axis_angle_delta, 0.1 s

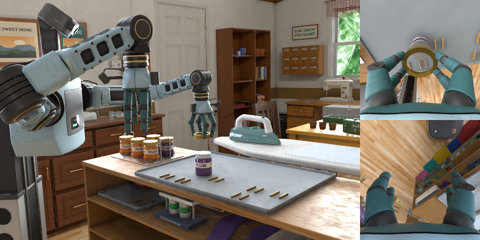R 368 -331 315, 0 0 -100, 0 100 0, 112, tips 19 -66 131, 19 66 131, -19 66 131, -19 -66 131. L 552 230 181, 0 0 -100, 53 -85 0, 55, tips 19 35 130, 19 -36 131, -19 -36 131, -19 35 131. Base. Camera 473 -1216 445, -1 99 -14, 100 0 -4

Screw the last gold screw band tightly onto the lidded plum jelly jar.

right position: 0.0 0.0 0.0; rotation: -0.71 0.70 -0.05 0.1; thumb: 0.0 0.0 0.0; index: 0.0 0.0 0.0; middle: 0.0 0.0 0.0; ring: 0.0 0.0 0.0
left position: 0.0 0.0 -0.8; rotation: 0.17 -0.02 -0.99 0.2; gripper: 4.0; thumb: -0.1 -2.7 -0.7; index: 0.0 4.2 -1.6; middle: 0.0 4.3 -1.6; ring: 0.0 -4.1 -1.6
base: 0.0 0.0 0.0
